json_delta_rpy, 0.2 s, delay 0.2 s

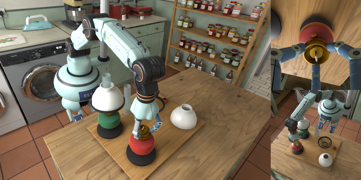R 630 -60 152, 0 0 -100, 99 -16 0, 45, tips 0 -30 146, 28 15 146, -26 15 146. Base. Camera 931 -365 633, -62 53 -58, 63 77 4

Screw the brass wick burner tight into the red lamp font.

{"arm": {"position": {"x": -0.7, "y": -0.1, "z": -0.1}, "rotation": {"roll": 0.2, "pitch": -0.3, "yaw": -23.8}, "grip": 0.21}}
